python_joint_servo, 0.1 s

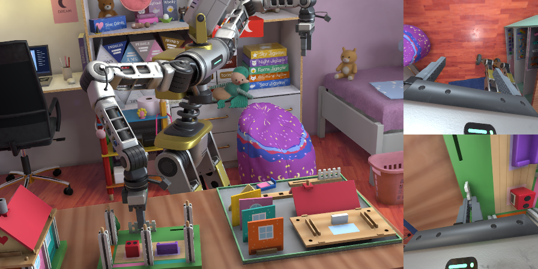R joints 66 125 -110 100 -80 49 -56, 81 -607 853, 0 0 -100, 41 -91 0, 7. L joints -5 118 15 100 119 -93 16, 363 420 1150, 0 0 -100, 0 -100 0, 110. Torso joints 439. Base. Camera 751 -1679 1608, -37 86 -36, 93 37 -6
right.servo_j([1.157, 2.181, -1.928, 1.738, -1.404, 0.853, -0.974])
right.gripper.move(0.007)
left.servo_j([-0.091, 2.054, 0.265, 1.751, 2.073, -1.629, 0.283])
left.gripper.move(0.110)
torso.move(0.439)
base.move(0.000, 0.000, 0.000)

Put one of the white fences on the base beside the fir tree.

right.servo_j([1.159, 2.180, -1.932, 1.736, -1.400, 0.851, -0.978])
right.gripper.move(0.019)
left.servo_j([-0.091, 2.054, 0.265, 1.750, 2.074, -1.629, 0.282])
